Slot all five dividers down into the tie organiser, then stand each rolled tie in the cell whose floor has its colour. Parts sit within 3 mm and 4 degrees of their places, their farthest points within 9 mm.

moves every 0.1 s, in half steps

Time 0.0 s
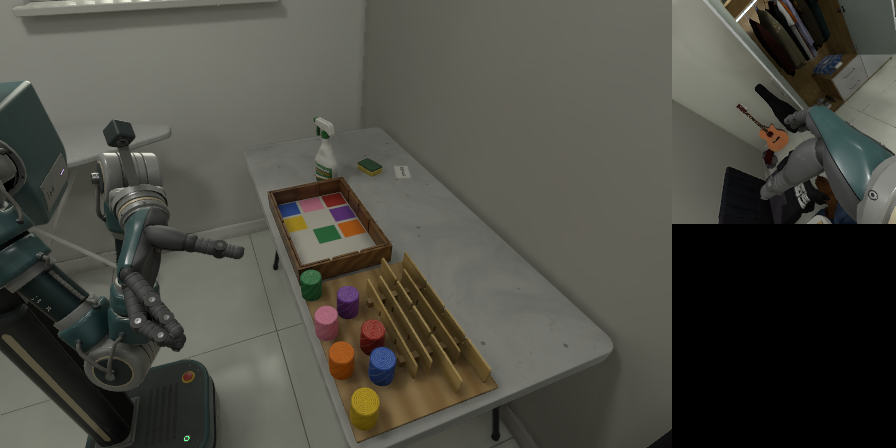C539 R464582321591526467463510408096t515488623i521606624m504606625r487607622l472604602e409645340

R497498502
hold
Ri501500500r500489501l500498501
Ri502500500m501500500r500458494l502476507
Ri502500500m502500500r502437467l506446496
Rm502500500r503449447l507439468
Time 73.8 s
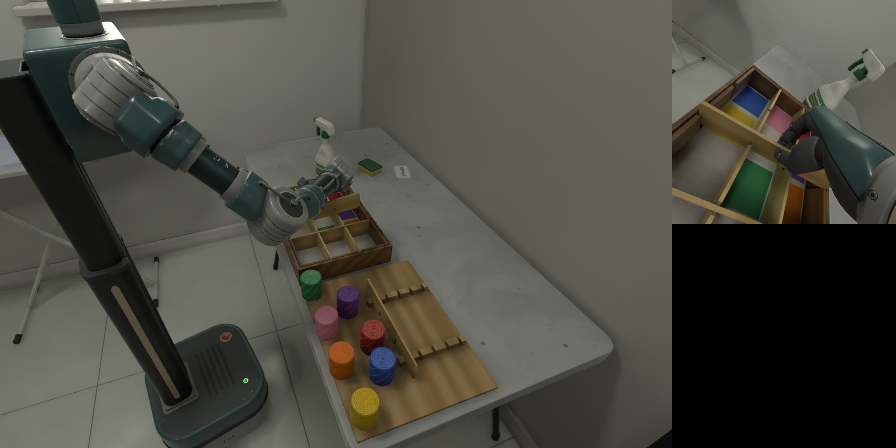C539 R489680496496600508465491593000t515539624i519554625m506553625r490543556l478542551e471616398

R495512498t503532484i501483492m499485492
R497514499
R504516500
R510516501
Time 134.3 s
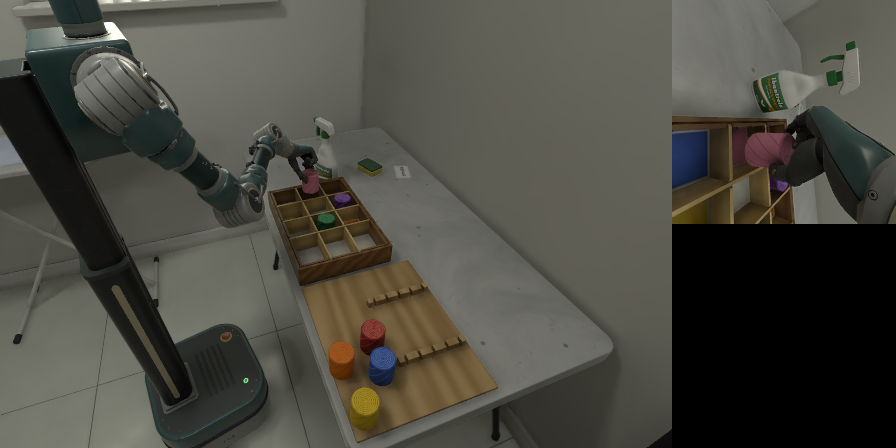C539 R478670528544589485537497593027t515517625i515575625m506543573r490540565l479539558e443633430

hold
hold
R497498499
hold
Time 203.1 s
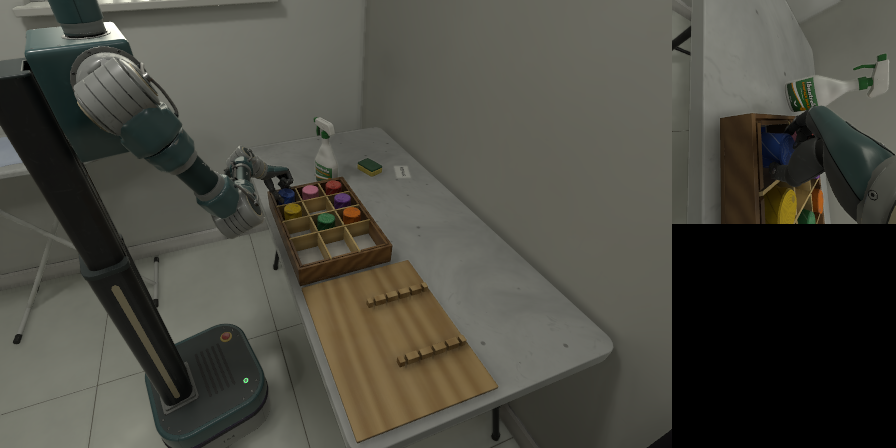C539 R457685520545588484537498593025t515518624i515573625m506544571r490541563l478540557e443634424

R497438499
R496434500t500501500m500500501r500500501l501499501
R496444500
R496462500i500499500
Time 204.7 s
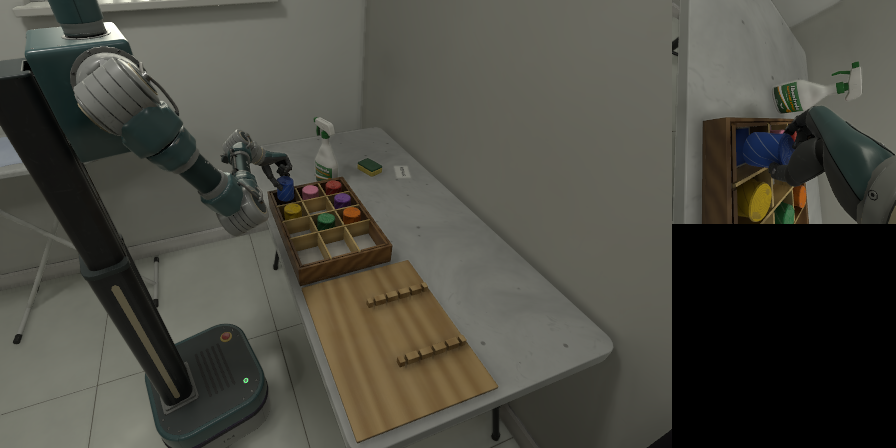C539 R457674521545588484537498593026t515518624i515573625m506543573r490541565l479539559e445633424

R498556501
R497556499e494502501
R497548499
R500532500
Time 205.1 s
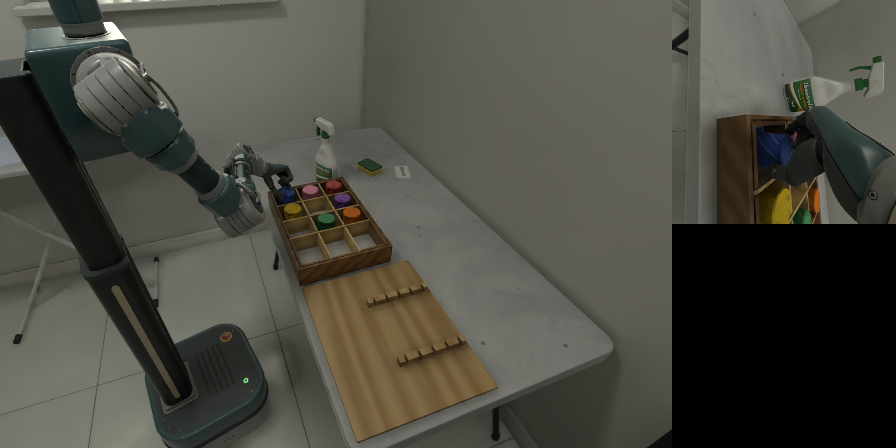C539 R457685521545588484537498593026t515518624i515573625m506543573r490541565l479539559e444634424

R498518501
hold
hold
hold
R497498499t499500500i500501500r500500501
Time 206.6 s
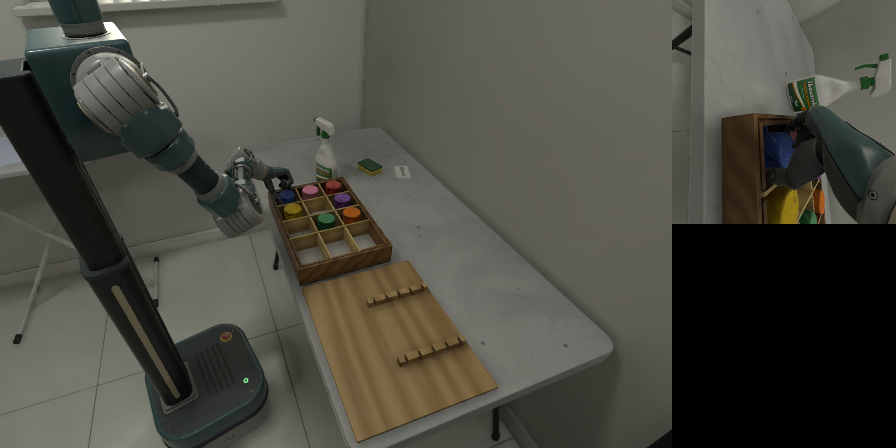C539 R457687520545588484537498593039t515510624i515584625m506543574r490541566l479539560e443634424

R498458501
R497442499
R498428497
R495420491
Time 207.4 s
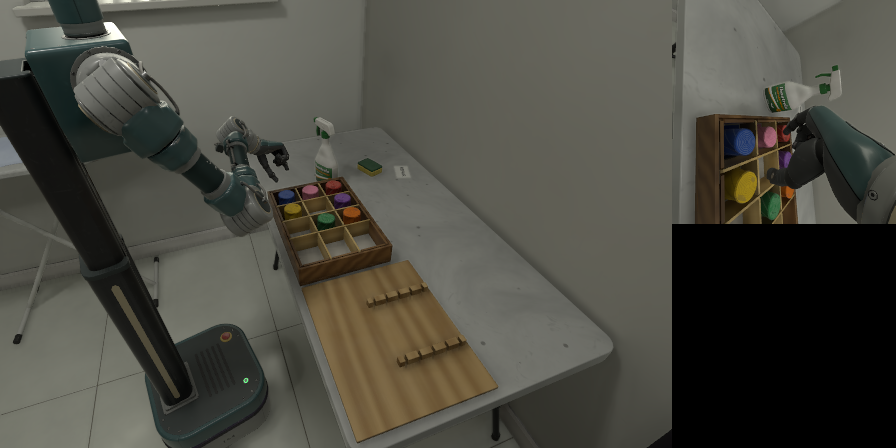C539 R455659516545588485537497593039t515510624i515584625m506543574r490541566l479539560e449632423

R490452483
R493470488
R495486496
R497494499
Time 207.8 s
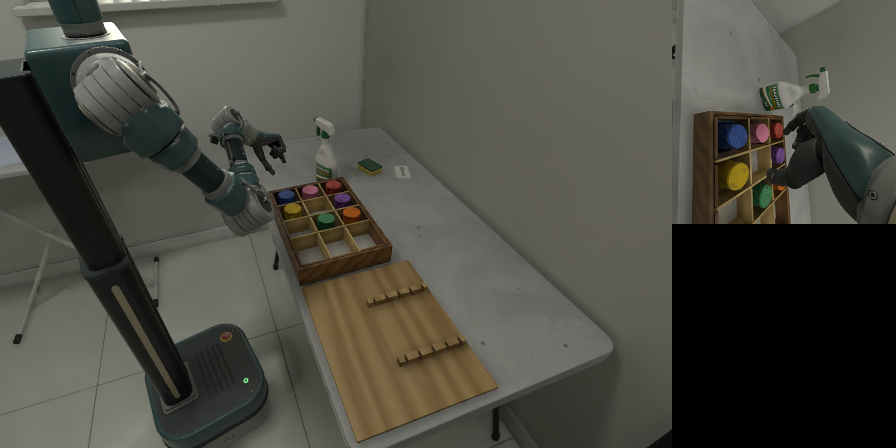C539 R454652514545588484537498593039t515510624i515584625m506543574r490541566l478539560e449631423

hold
hold
hold
hold
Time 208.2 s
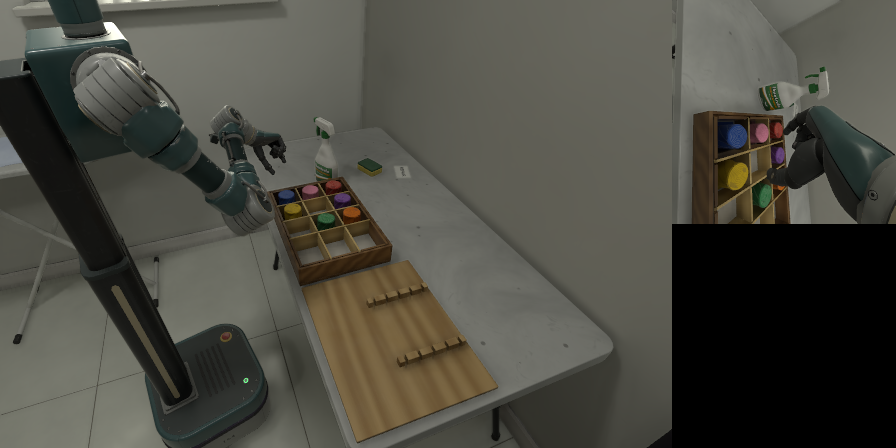C539 R454652514545588484537498593039t515510624i515584625m506543574r490541566l479539560e449631423

hold
hold
hold
hold
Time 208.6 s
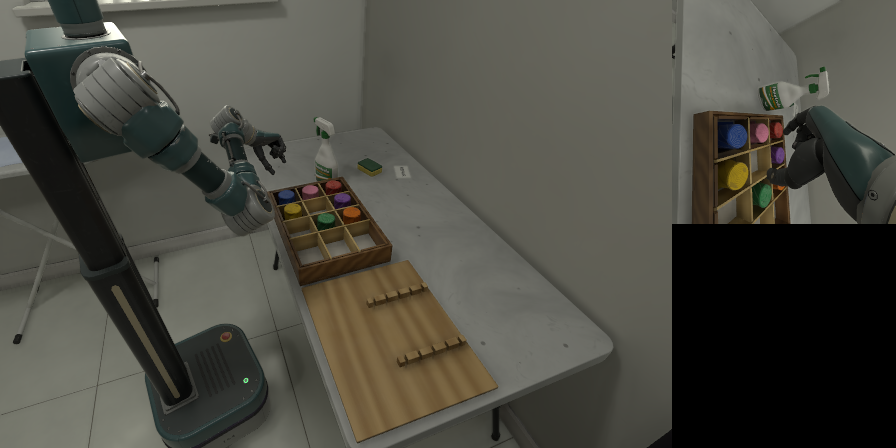C539 R454652514545588484537498593039t515510624i515584625m506543574r490541566l479539560e449631423

done
